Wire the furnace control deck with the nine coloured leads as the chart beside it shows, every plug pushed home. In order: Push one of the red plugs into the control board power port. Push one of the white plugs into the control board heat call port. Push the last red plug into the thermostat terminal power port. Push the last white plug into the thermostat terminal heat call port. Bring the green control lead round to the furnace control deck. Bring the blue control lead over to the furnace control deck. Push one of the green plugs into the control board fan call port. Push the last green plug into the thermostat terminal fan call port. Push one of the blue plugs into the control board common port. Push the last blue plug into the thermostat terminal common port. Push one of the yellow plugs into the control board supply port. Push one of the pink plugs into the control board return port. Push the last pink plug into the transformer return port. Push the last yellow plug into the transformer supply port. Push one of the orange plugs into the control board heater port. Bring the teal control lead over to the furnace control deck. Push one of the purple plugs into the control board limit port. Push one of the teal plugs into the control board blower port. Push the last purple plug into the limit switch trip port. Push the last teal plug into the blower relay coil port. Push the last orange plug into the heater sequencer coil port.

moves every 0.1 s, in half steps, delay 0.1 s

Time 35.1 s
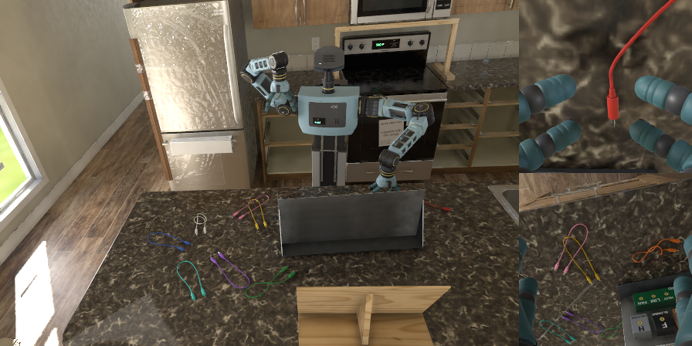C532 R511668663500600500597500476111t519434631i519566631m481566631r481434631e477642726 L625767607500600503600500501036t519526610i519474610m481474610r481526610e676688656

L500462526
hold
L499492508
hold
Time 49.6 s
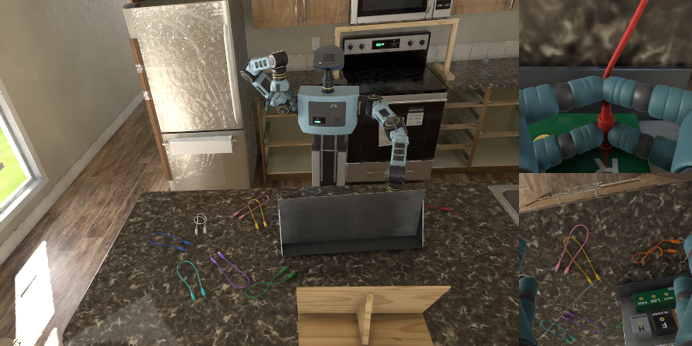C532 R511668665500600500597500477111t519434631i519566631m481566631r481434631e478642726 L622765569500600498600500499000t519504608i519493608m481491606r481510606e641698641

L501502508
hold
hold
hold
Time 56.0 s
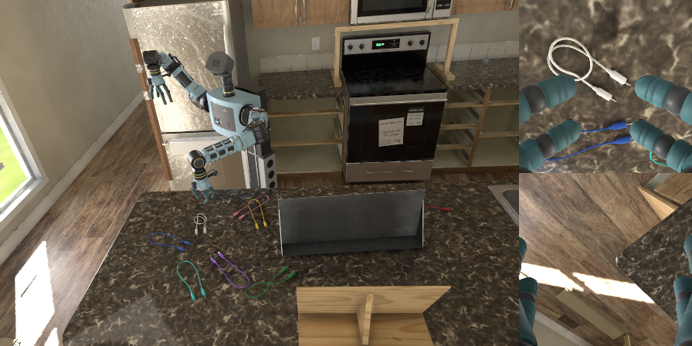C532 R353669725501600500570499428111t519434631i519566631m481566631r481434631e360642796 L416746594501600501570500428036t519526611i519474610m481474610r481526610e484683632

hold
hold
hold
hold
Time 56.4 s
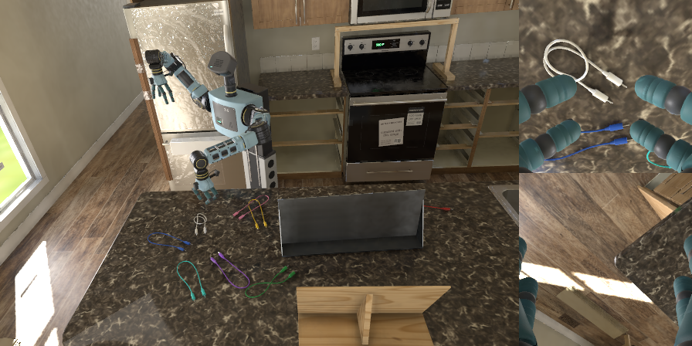C532 R356668724500600500570500429111t519434631i519566631m481566631r481434631e360642796 L419746593500600501570501428036t519526611i519474610m481474610r481526610e484683632

hold
hold
hold
hold
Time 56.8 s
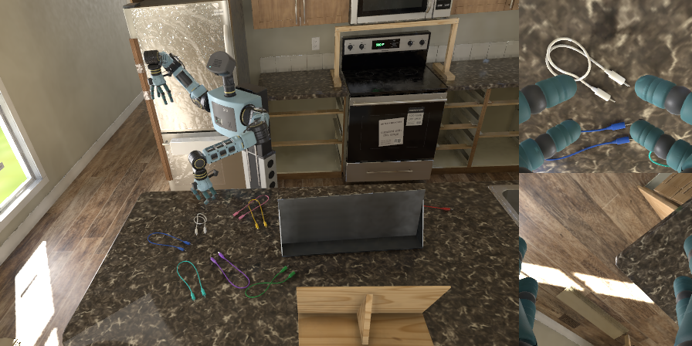C532 R355668725500600500570500428111t519434631i519566631m481566631r481434631e360642796 L418746594500600501570500428036t519526611i519474610m481474610r481526610e484683632

hold
hold
hold
E501500
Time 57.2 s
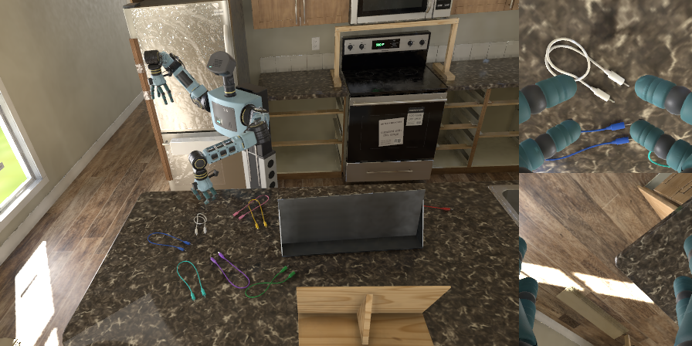C532 R355668724500600500570500428111t519434631i519566631m481566631r481434631e360642796 L418746593500600501570500428036t519526611i519474610m481474610r481526610e484683632

E515498
E541495
E573490
E605486
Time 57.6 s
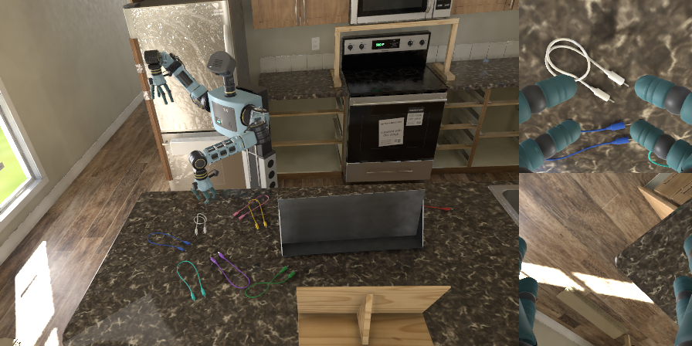C532 R355668725500600500570500428111t519434631i519566631m481566631r481434631e360642796 L418746593500600501570500428036t519526611i519474610m481474610r481526610e484683632

E629483
E644481
E647481
E639482
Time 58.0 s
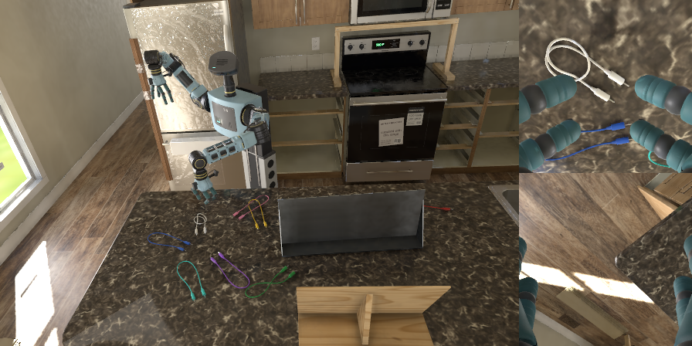C532 R355668725500600500570500428111t519434631i519566631m481566631r481434631e360642796 L418746593500600501570500428036t519526611i519474610m481474610r481526610e484683632

E621484
E593488
E558492
hold
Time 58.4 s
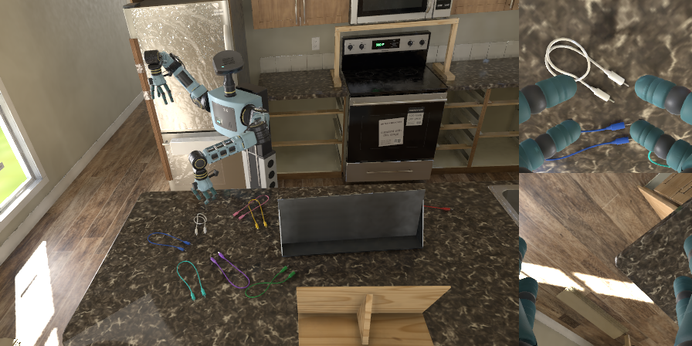C532 R355668725500600500570500428111t519434631i519566631m481566631r481434631e360642796 L418746593500600501570500428036t519526611i519474610m481474610r481526610e484683632

hold
hold
hold
hold
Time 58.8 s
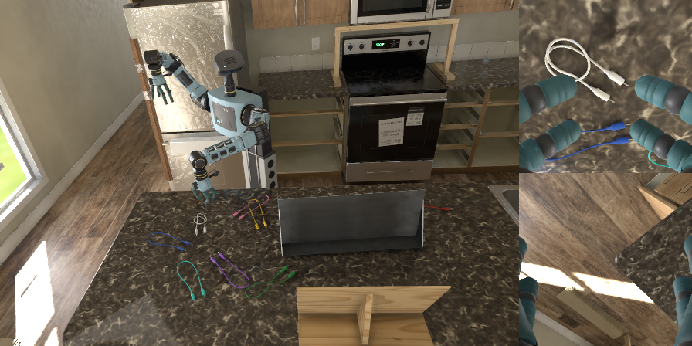C532 R355668725500600500570500428111t519434631i519566631m481566631r481434631e360642796 L418746593500600501570500428036t519526611i519474610m481474610r481526610e484683632

hold
L499508502500490500500
L496522498500476500500
L489544494501456498500
L485562490501436498500
L479580484501418498500
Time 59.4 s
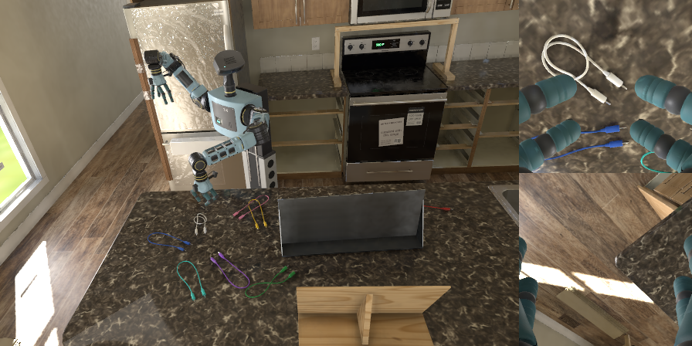C532 R355668725500600500570500428111t519434631i519566631m481566631r481434631e360642796 L417749593501600501577500436036t519526611i519474610m481474610r481526610e482684631

L476590482500406500500
L476592480500404500500
L478586481500410500500
L482570483500428500500
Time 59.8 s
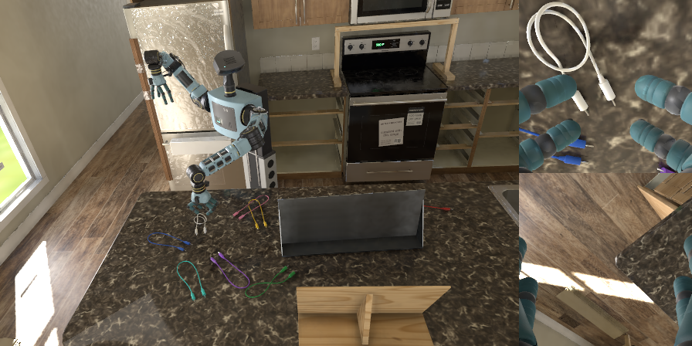C532 R355668724500600500570500428111t519434631i519566631m481566631r481434631e360642796 L413762590501600503598500479036t519526611i519474610m481474610r481526610e475690631

L486552488500446500500
L492530493499468502500
hold
hold
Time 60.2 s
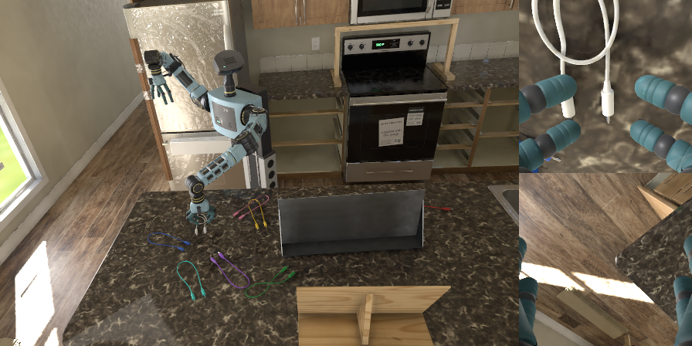C532 R355668724500600500570500428111t519434631i519566631m481566631r481434631e360642796 L410772587500600504599500513036t519526611i519474610m481474610r481526610e468696632

hold
hold
hold
L504518502t500497499i500504499m500504499r500496499
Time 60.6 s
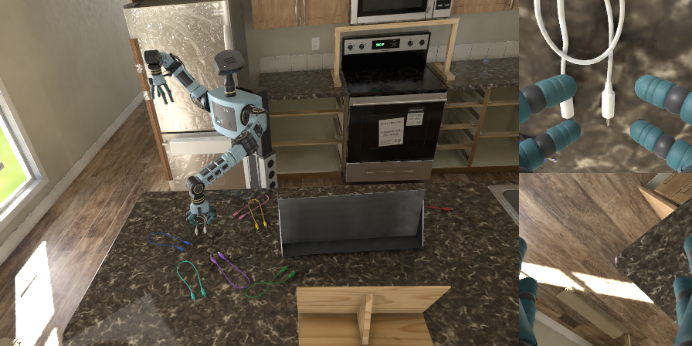C532 R355668725500600500570500428111t519434631i519566631m481566631r481434631e360642796 L410773587499600503599500515036t519526611i519474610m481474610r481526610e468696632

L505538503
L505552503
L504552505t500494499i500506499m500505499r500494499
L503544504m500505500
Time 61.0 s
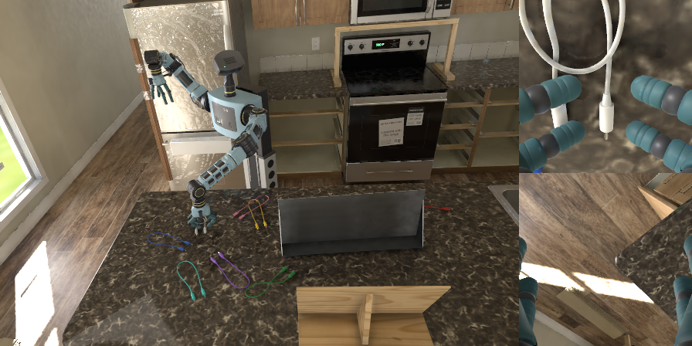C532 R355668725500600500570500428111t519434631i519566631m481566631r481434631e360642796 L411779587499600504599500515029t519523610i519478609m481478609r481523610e468699632

L503534504t500494500i500505500m500505500r500495500
L503520504498498499500t500495500i500505500m500505500r500495500
Lt500495500i500505501m500505501r500495501
Lt500495500i500504501m500504501r500496501
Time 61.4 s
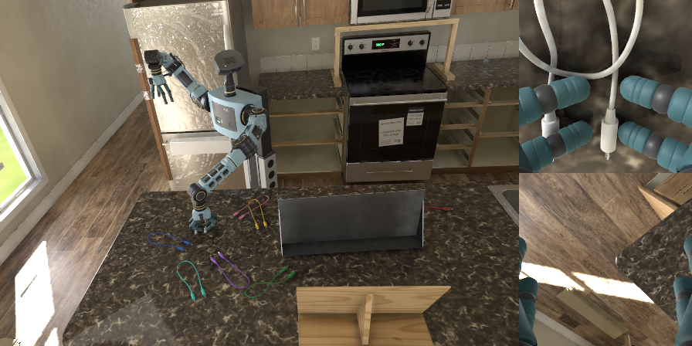C532 R355668725500600500570500428111t519434631i519566631m481566631r481434631e360642796 L411783587499600503599500516016t519516609i519483608m481484608r481516608e466701632

Lt500495500i500499501m500504501r500496501
Lt500495500m500504501r500496501
Lt500495500m500499501r500501501
Lt500495500
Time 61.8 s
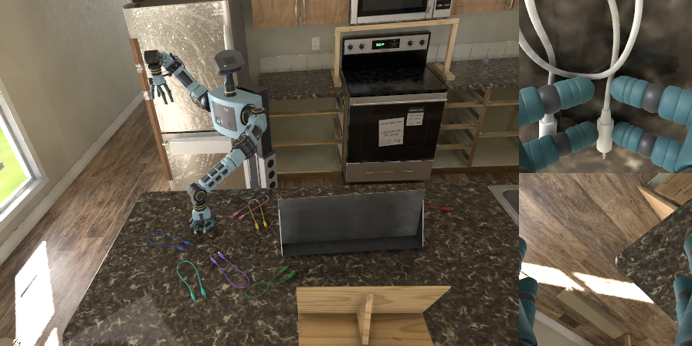C532 R355668725500600500570500428111t519434631i519566631m481566631r481434631e359642796 L411783588499600503599500516009t519510609i519485607m481488608r481512608e466702632

Lt500495500
Lt500495500
Lt500495501
Lt500495501
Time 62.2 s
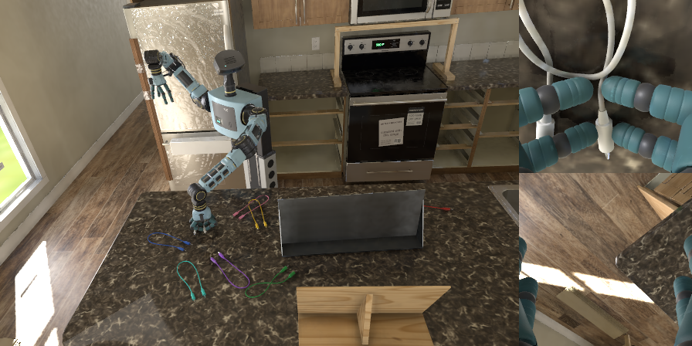C532 R355668725500600500570500429111t519434631i519566631m481566631r481434631e359642795 L411783588499600503599500516004t519505609i519485607m481487607r481512607e466702633

Lt500498498i500503499m500503499r500497499
Lt500494494i500512494m500512493r500488493
Lt500490489i500519486m500519485r500481485
L504508500t500489489i500519485m500519484r500481484
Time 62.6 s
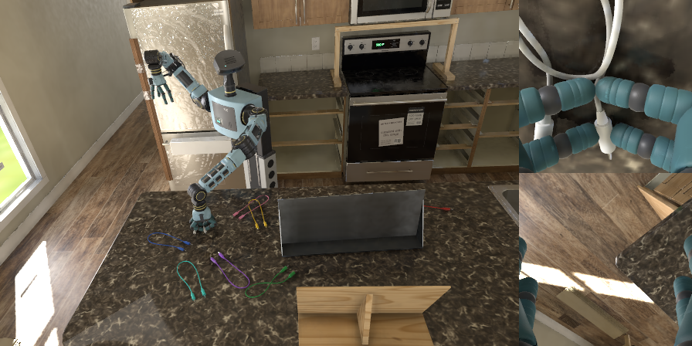C532 R355668725500600500570500428111t519434631i519566631m481566631r481434631e359642795 L411783588499600503599500516000t519501607i519487606m481489606r481511606e466702633

Li500517487
Lm500518485
hold
hold
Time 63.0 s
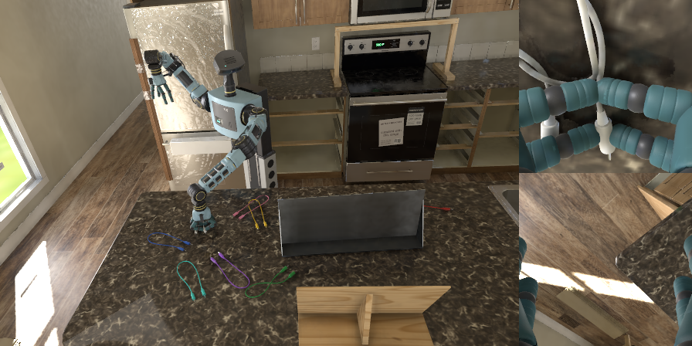C532 R355668725500600500570500428111t519434631i519566631m481566631r481434631e360642796 L411783587500600502599500516000t519501606i519490605m481490606r481510606e466702633

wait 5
Li500515488
L504504500
L504500500
L505488503502504501500
L509466505502508501500
L511442508502514501500r500482485
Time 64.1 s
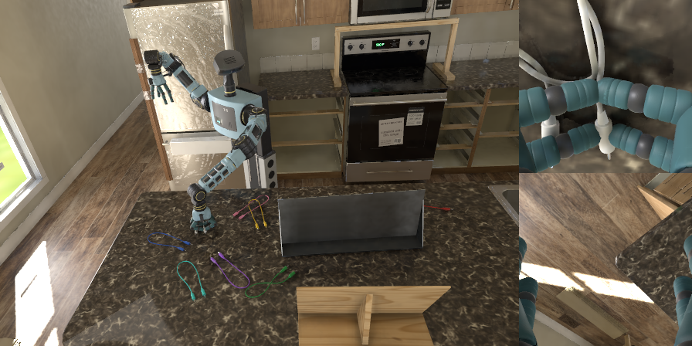C532 R355668725500600500570500428111t519434631i519566631m481566631r481434631e360642796 L411783587500600503599500516000t519501606i519490605m481490606r481510606e466701632

L513420514500520500500
L515414519500524500500m500519484
L513424518500522500500r500482484e525458495
L511442513501518498500t500489491
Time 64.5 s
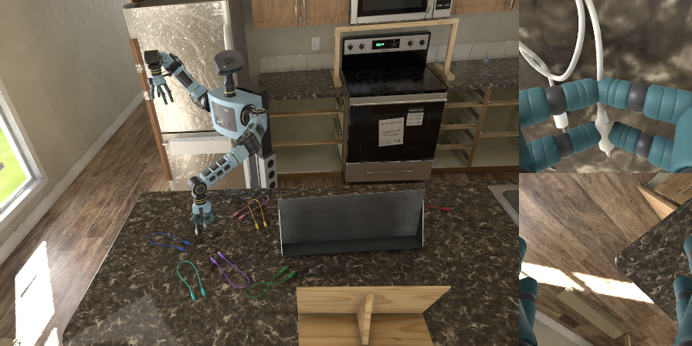C532 R355668725500600500570500429111t519434631i519566631m481566631r481434631e360642796 L413773589499600503600501506000t519501606i519490605m481490607r481510607e472695631

L507466508r500481483
Lm500519483
Lt500489490i500516487
hold
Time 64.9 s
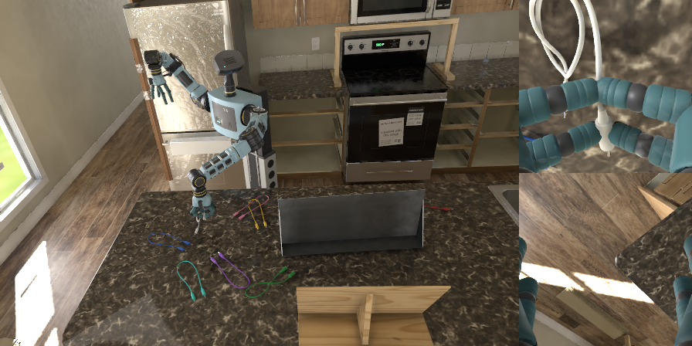C532 R355668725500600500570500428111t519434631i519566631m481566631r481434631e360642796 L414766590500600503600500499000t519500607i519490606m481490607r481510607e475691631

hold
hold
hold
L501482503499504502500
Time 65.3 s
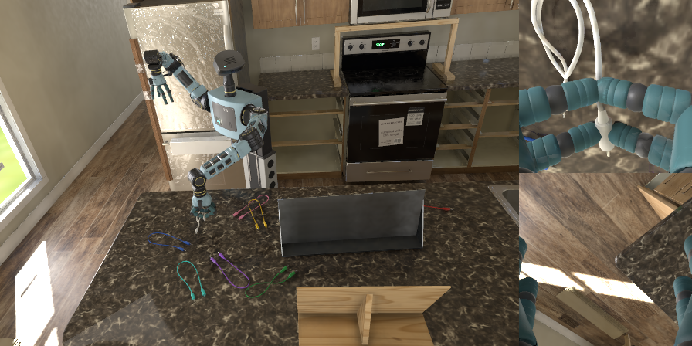C532 R355668725500600500570500428111t519434631i519566631m481566631r481434631e360642796 L414765590500600503600500499000t519500607i519490606m481490608r481510607e475691631

L504460502497508501500
L504426502493516501500
L505394503490522501500
L505366503487528502500
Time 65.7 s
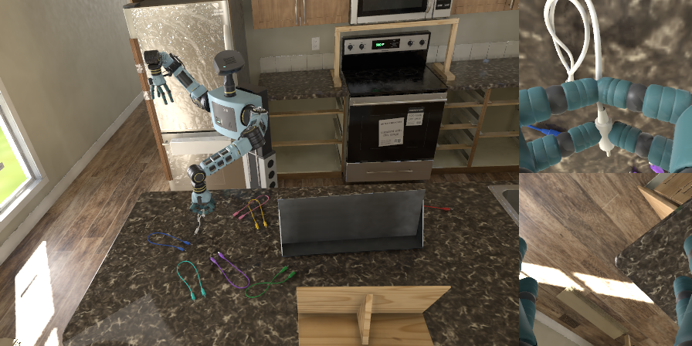C532 R355668724500600500570500428111t519434631i519566631m481566631r481434631e360642796 L414759590500600501600500493000t519500607i519490606m481490608r481510607e477689631

L507348504487532502500
L508338502485534503500
L508332502485534503500
L508330502484534505500e516442518
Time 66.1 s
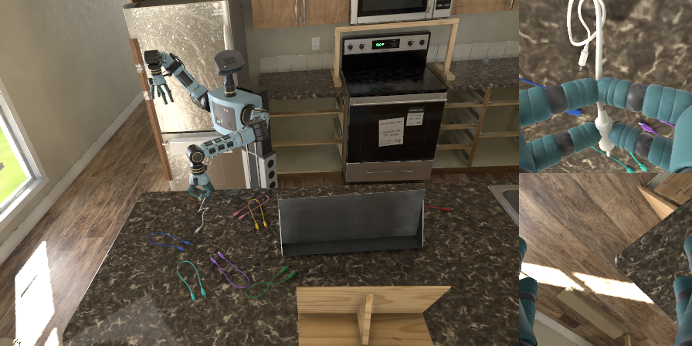C532 R355668725500600500570500428111t519434631i519566631m481566631r481434631e360642796 L415735590497600493597501476000t519500607i519490606m481490608r481510607e482680632

L507332504482534504500e512442520
L507334513475532509500e523444521
L505336521467528514500
L505340532456524522500
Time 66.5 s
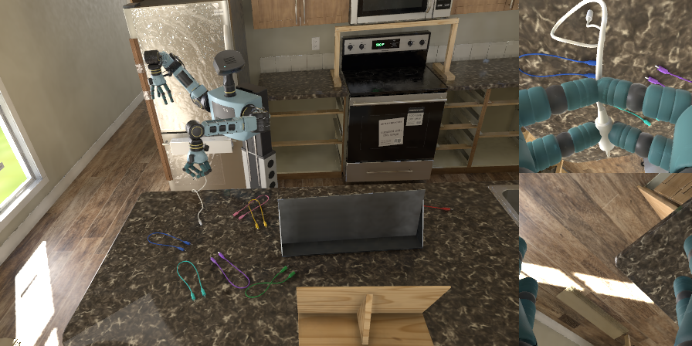C532 R355668724500600500570500428111t519434631i519566631m481566631r481434631e360642796 L416708590491598483591501459000t519500607i519490606m481490608r481510607e486671635

L505344541446520528500
L503346549439516533500
L501350553436514538500
L499356552438512539500
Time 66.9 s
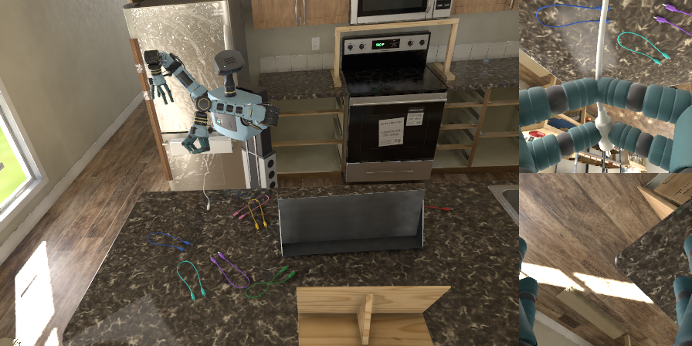C532 R355668725500600500570500428111t519434631i519566631m481566631r481434631e360642796 L416683596473586457586501448000t519500607i519490606m481490608r481510607e497666639

L499368547444512536500e550494520
L500394538456510531500
L500422530468508521500
L499454518481504515500
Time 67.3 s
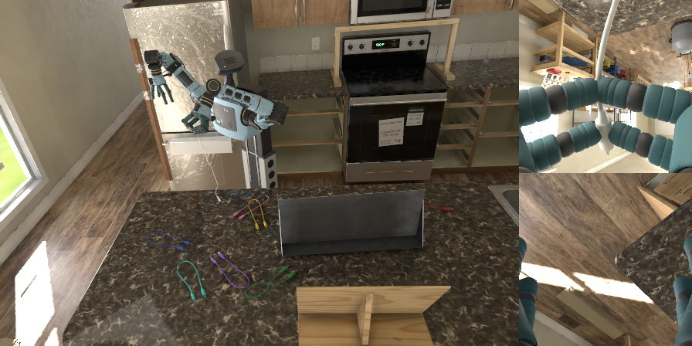C532 R355668725500600500570500428111t519434631i519566631m481566631r481434631e360642795 L415663602456563437582501443000t519500607i519490606m481490608r481510607e505666642

L500476509
hold
hold
hold
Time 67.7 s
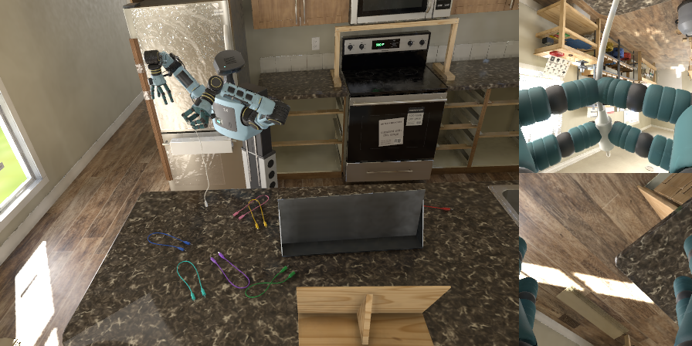C532 R355668724500600500570500428111t519434631i519566631m481566631r481434631e360642795 L415659603452557434581501442000t519500607i519490606m481490608r481510607e507666643

hold
hold
Li500517485
hold
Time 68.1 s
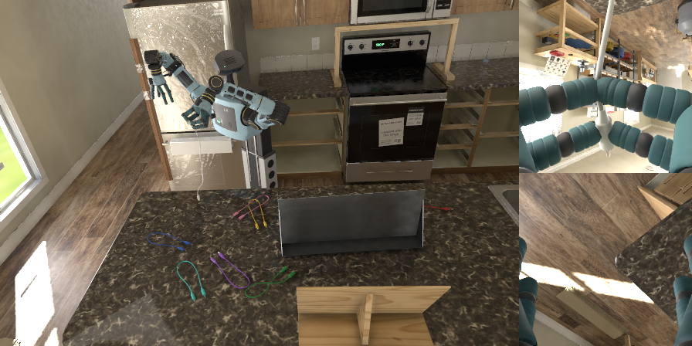C532 R355668724500600500570500429111t519434631i519566631m481566631r481434631e360642796 L415658603452557434581501442000t519500607i519490606m481490608r481510607e507666643

hold
hold
hold
hold
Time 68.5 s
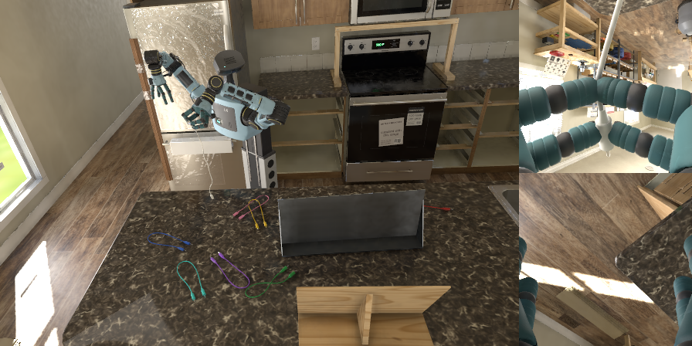C532 R355668725500600500570500428111t519434631i519566631m481566631r481434631e360642796 L415658603452557434581501442000t519500607i519490606m481490608r481510607e507666643

hold
hold
hold
hold
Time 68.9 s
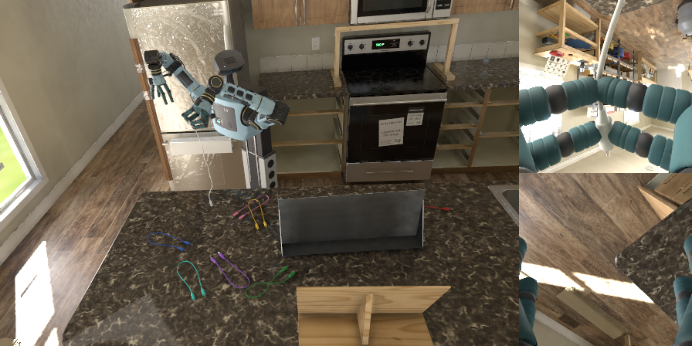C532 R355668725500600500570500428111t519434631i519566631m481566631r481434631e360642796 L415658603452557434581501442000t519500607i519490606m481490608r481510607e507666643

hold
hold
hold
hold
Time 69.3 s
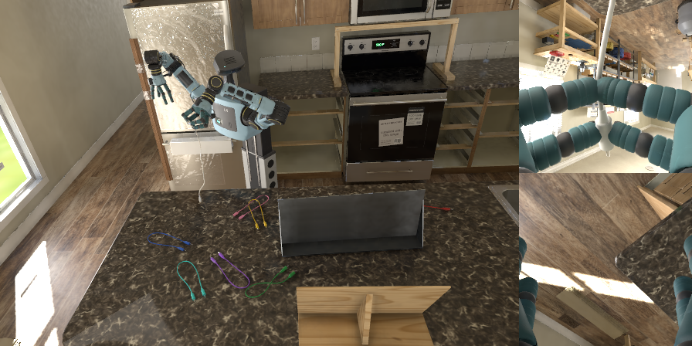C532 R355668725500600500570500428111t519434631i519566631m481566631r481434631e360642796 L415658603452557434581501442000t519500607i519490606m481490608r481510607e507666643

hold
hold
hold
hold
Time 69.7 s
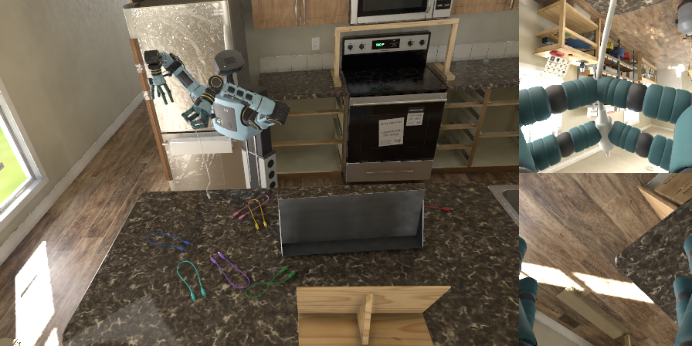C532 R355668725500600500570500428111t519434631i519566631m481566631r481434631e360642796 L415658603452557434581501442000t519500607i519490607m481490608r481510607e507666643

hold
hold
hold
hold
